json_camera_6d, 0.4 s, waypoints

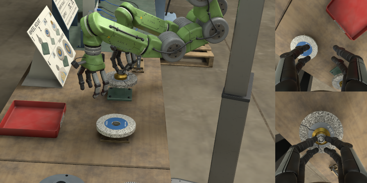R -64 -102 1880, -6 89 45, -83 -29 47, 17, tips 18 -16 147, 18 17 147, -18 15 147, -18 -15 147. L -169 -7 1589, -6 89 45, -66 -38 65, 62, tips 18 39 147, 18 -39 147, -18 -39 147, -18 39 147. Base. Camera 895, 6 -89 -45
{"right": {"position": [-0.064, -0.102, 1.880], "rotation": [-0.548, 0.350, -0.760, -0.834, -0.291, 0.468], "gripper": 0.017, "thumb": [0.018, -0.016, 0.147], "index": [0.018, 0.017, 0.147], "middle": [-0.018, 0.015, 0.147], "ring": [-0.018, -0.015, 0.147]}, "left": {"position": [-0.169, -0.007, 1.589], "rotation": [-0.752, 0.261, -0.605, -0.657, -0.375, 0.654], "gripper": 0.062, "thumb": [0.018, 0.039, 0.147], "index": [0.018, -0.039, 0.147], "middle": [-0.018, -0.039, 0.147], "ring": [-0.018, 0.039, 0.147]}, "base": [0.000, 0.000, 0.000]}

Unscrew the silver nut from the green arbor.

{"right": {"position": [-0.067, -0.103, 1.881], "rotation": [-0.393, 0.398, -0.829, -0.918, -0.223, 0.329], "gripper": 0.000, "thumb": [0.018, -0.002, 0.140], "index": [0.018, -0.007, 0.135], "middle": [-0.018, -0.007, 0.136], "ring": [-0.018, 0.007, 0.136]}, "left": {"position": [-0.169, -0.007, 1.589], "rotation": [-0.752, 0.261, -0.606, -0.657, -0.376, 0.654], "gripper": 0.062, "thumb": [0.018, 0.039, 0.147], "index": [0.018, -0.039, 0.147], "middle": [-0.018, -0.039, 0.147], "ring": [-0.018, 0.039, 0.147]}, "base": [0.000, 0.000, 0.000]}
